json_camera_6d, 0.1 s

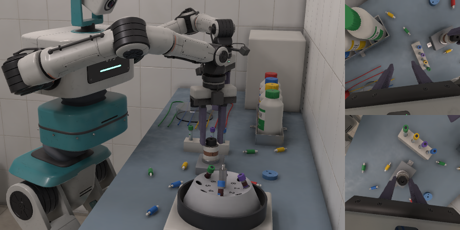R 118 75 1379, -1 95 31, 96 -7 25, 44. L 165 -37 1578, -1 95 31, -49 26 -83, 64. Base. Camera 589, 1 -95 -31
{"right": {"position": [0.118, 0.075, 1.379], "rotation": [-0.262, -0.300, 0.917, 0.965, -0.071, 0.253], "gripper": 0.044}, "left": {"position": [0.165, -0.037, 1.578], "rotation": [0.870, 0.156, -0.467, -0.493, 0.265, -0.829], "gripper": 0.064}, "base": [0.000, 0.000, 0.000]}

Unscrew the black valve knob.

{"right": {"position": [0.118, 0.075, 1.380], "rotation": [-0.126, -0.306, 0.944, 0.992, -0.029, 0.123], "gripper": 0.044}, "left": {"position": [0.165, -0.037, 1.578], "rotation": [0.870, 0.158, -0.467, -0.493, 0.263, -0.830], "gripper": 0.064}, "base": [0.000, 0.000, 0.000]}
